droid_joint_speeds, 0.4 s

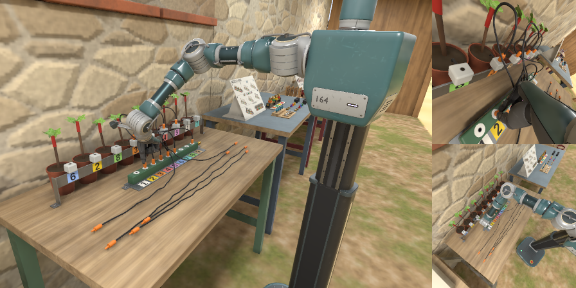R joints 70 84 -114 80 -112 74 -29, 273 -633 82, 4 -4 -100, -77 -64 0, 0, tips 15 37 125, 17 52 126, 7 44 70, -10 40 62, -21 40 56. Torso joints 825. Base. Camera 790 248 558, -68 -63 -37, -70 71 6

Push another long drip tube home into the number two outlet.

[-0.03, -0.02, -0.01, -0.03, 0.01, -0.05, 0.01, 1.00, 0.000, 0.000, 0.000, 0.000, 0.000, 0.000, 0.000, 0.000, -0.003, 0.000, 0.002, -0.003, -0.001, 0.001, -0.002, 0.000, 0.000, 0.000, 0.000]
